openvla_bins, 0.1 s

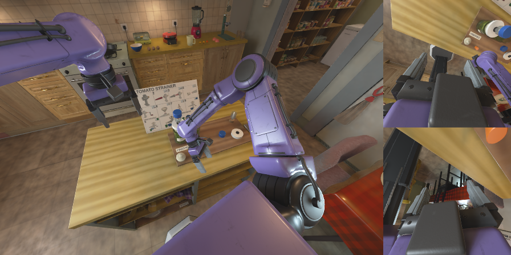R 74 180 653, 45 83 34, 39 -52 76, 94. L -224 -37 418, 0 65 76, 84 -41 35, 94. Base. Camera 718, 0 -65 -76

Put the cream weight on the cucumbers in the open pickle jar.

111 123 131 139 120 136 255 128 128 128 128 128 128 255 128 128 128
